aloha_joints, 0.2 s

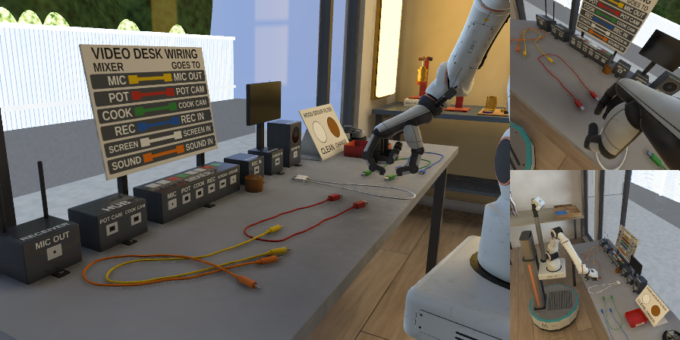R joints 56 20 109 23 76 -120, 435 -291 72, -9 21 -97, 92 38 0, 11, tips 25 44 154, 25 90 156, 9 62 105, -14 57 94, -31 56 84. Torso joints 394. Base. Camera -47 769 372, 65 -72 -25, -74 -67 0
[0.975, 0.341, 1.896, 0.397, 1.324, -2.086, 0.08, 0.025, 0.044, 0.154, 0.025, 0.090, 0.156, 0.009, 0.062, 0.105, -0.014, 0.057, 0.094, -0.031, 0.056, 0.084, 0.394, 0.000, 0.000, 0.000]

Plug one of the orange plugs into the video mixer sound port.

[0.880, 0.314, 1.936, 0.392, 1.347, -2.098, 0.08, 0.025, 0.044, 0.154, 0.025, 0.089, 0.157, 0.009, 0.062, 0.106, -0.014, 0.057, 0.094, -0.030, 0.056, 0.084, 0.394, 0.000, 0.000, 0.000]
